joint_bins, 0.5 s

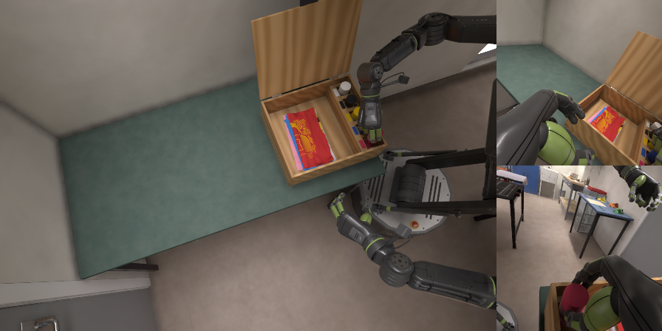R joints 65 11 -74 74 109 -69 -40, 398 106 147, -37 11 -92, -12 98 16, 34, tips 16 21 124, 25 71 126, 7 70 125, -10 43 56, -22 42 51. L joints 46 93 -54 88 152 -50 -10, 451 420 288, 4 -81 -58, -100 -5 1, 46, tips 15 -17 125, 24 -77 125, 6 -77 125, -10 -40 66, -21 -39 59. Torso joints 470. Base. Camera 648 696 1194, 13 -30 -95, -95 -32 -3

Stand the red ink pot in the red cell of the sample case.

127 124 128 122 128 127 124 51 128 128 128 128 128 128 128 128 128 128 128 128 128 128 128 128 128 128 128 128 128 128 121 128 128 128 128 128 128 128 128 128 128 128 128 128 128 128 128 128 128 128
